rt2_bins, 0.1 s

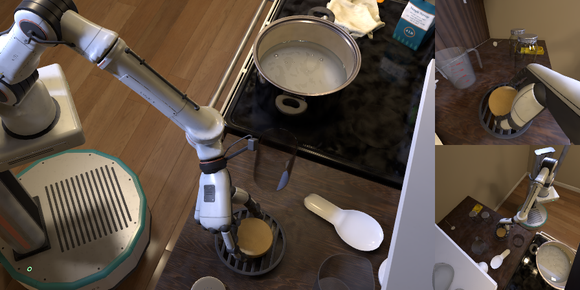R 491 -608 952, 43 -42 -80, -70 -72 0, 63, tips 21 10 177, 22 124 178, 9 64 89, -14 61 79, -31 59 72. Camera 245 -961 2039, 21 49 -85, 92 -39 1

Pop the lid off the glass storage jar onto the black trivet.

0 128 128 130 128 128 128 164 128 128 128 128 128 128 128 128 128 128 128 128 128 128 128
